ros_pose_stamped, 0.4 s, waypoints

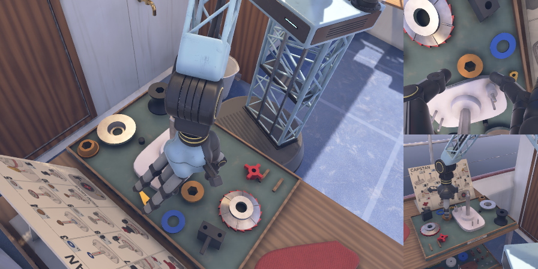R 647 424 81, -1 4 -100, 100 -3 -1, 70, tips 0 -48 176, 30 123 158, 0 45 178, -30 123 158. Camera 820 709 699, -33 -51 -79, -88 47 7
pose: {position: {x: 0.6468, y: 0.4240, z: 0.0812}, orientation: {x: -0.717, y: -0.697, z: -0.010, w: 0.014}}
gripper: {position: 0.0703}
thumb: {thumb_x: 0.0000, thumb_y: -0.0484, thumb_z: 0.1761}
index: {index_x: 0.0303, index_y: 0.1234, index_z: 0.1583}
middle: {middle_x: 0.0000, middle_y: 0.0452, middle_z: 0.1778}
ring: {ring_x: -0.0303, ring_y: 0.1234, ring_z: 0.1583}

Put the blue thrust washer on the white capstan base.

pose: {position: {x: 0.6457, y: 0.4318, z: 0.0455}, orientation: {x: -0.717, y: -0.696, z: -0.010, w: 0.014}}
gripper: {position: 0.0707}
thumb: {thumb_x: 0.0000, thumb_y: -0.0478, thumb_z: 0.1761}
index: {index_x: 0.0303, index_y: 0.1250, index_z: 0.1567}
middle: {middle_x: 0.0000, middle_y: 0.0450, middle_z: 0.1778}
ring: {ring_x: -0.0303, ring_y: 0.1250, ring_z: 0.1567}
